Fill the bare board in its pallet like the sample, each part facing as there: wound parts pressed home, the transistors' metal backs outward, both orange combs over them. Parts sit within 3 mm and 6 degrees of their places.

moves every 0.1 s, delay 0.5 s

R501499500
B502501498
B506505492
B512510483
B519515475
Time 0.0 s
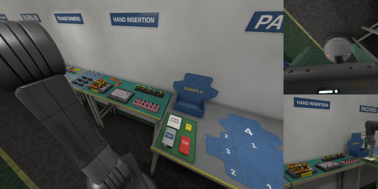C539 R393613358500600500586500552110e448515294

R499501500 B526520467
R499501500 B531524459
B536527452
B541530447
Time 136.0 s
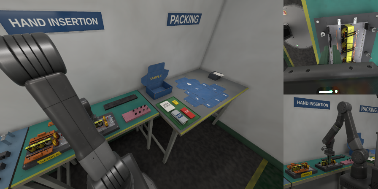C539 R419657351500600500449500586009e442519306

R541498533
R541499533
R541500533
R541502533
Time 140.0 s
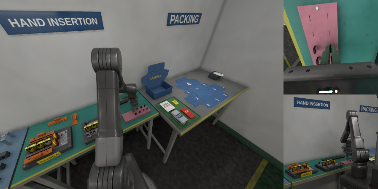C539 R483667402500600500449500586004e468537345

R486477493
R474475488
R461477483
R453481480
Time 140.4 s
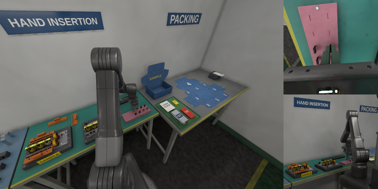C539 R483665402500600500449500586004e468535344

R449485478
R449488478
R449490478
R448491478
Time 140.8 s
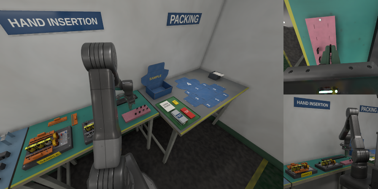C539 R472656398500600500449500586004e463529335

R448492477
R448493478
R448494478
R448497478
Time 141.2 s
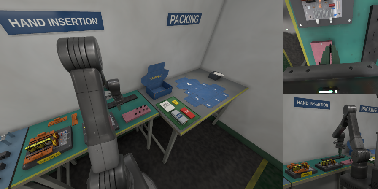C539 R450650389500600500449500586004e454524325

R449500478
R451506479
R453513480
R462520484
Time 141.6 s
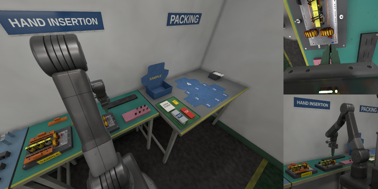C539 R427647380500600500449500586004e446523317

R476525490
R489523495
R496517497
R500509499
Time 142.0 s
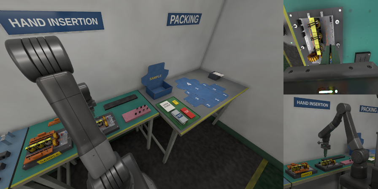C539 R406650371500600500449500586004e435524314

R501503500
hold
hold
hold
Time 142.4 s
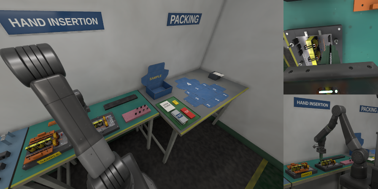C539 R399660368500600500449500586004e428529318

hold
R502500499
R502500500
R502499500
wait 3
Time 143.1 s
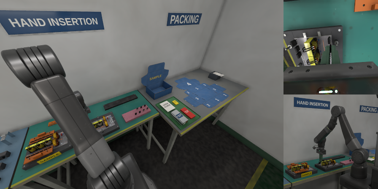C539 R399661368500600500449500586004e427530318

R500502499
R500505499
R501505499
R501503499
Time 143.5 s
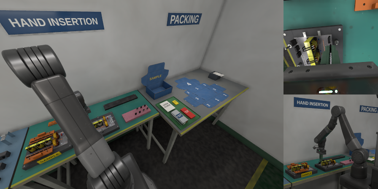C539 R399661369500600500449500586004e428529318

R501503499
R500503500
R500503500
R501502500
R501501499
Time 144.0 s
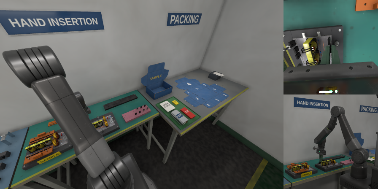C539 R399663368500600500449500586004e427531319

hold
hold
R501500500500500500510
R501500500500500500506
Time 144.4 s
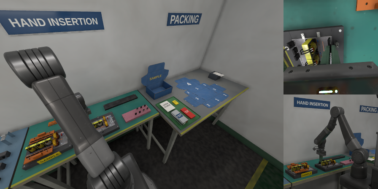C539 R399664369500600500449500586004e426531320

hold
hold
R500496500
R500491500
R503483500
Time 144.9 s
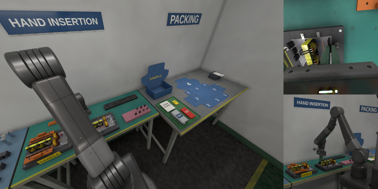C539 R399664369500600500449500586009e426531320

R508475501
R520473504
R533476509
R543481512500500500504
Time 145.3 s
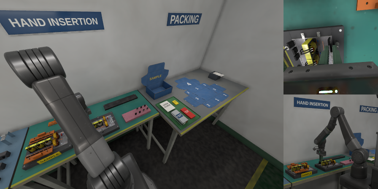C539 R399663368500600500449500586009e426531319

R548487513
R549493513
R549497513
R549500512
